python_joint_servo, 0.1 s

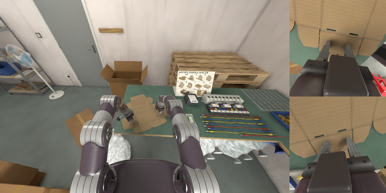R joints -4 76 8 49 6 36 -112, 640 -139 22, 19 7 -98, 91 36 20, 56. L joints -1 55 27 70 34 25 -98, 534 123 18, 10 -24 -96, -93 -37 -1, 48. Torso joints 838. Base. Camera 25 0 837, 71 0 -70, 0 -100 0
right.servo_j([-0.063, 1.327, 0.141, 0.854, 0.101, 0.628, -1.960])
right.gripper.move(0.056)
left.servo_j([-0.026, 0.963, 0.476, 1.217, 0.600, 0.440, -1.711])
left.gripper.move(0.048)
torso.move(0.838)
base.move(0.000, 0.000, 0.000)

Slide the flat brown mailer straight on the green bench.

right.servo_j([-0.063, 1.345, 0.137, 0.840, 0.102, 0.626, -1.960])
left.servo_j([-0.026, 0.979, 0.472, 1.205, 0.597, 0.441, -1.707])
